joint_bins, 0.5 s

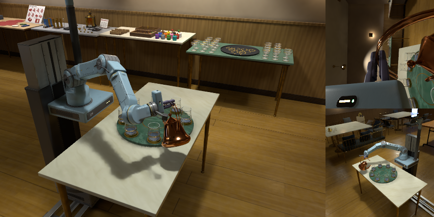R joints 20 61 -19 64 77 112 99, 766 -169 282, 65 76 6, 21 -10 -97, 5. Torso joints 485. Base. Camera 1141 -1176 827, -34 81 -47, 92 39 0

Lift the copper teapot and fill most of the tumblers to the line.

104 135 121 118 178 79 151 0 128 128 128 128
